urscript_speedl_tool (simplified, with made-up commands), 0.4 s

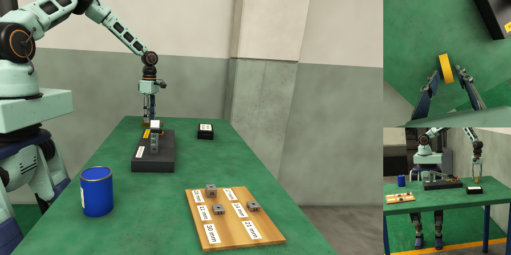R -192 295 1118, 1 100 -1, -27 -1 -96, 48. Base. Camera 343, 2 29 96, 100 -6 0

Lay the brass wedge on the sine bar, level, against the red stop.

speedl(in_tool([0.000, 0.000, 0.029, 0.00, 0.00, 0.02]), a=5)
rq_move(220)
set_base([0.000, 0.000, 0.000])
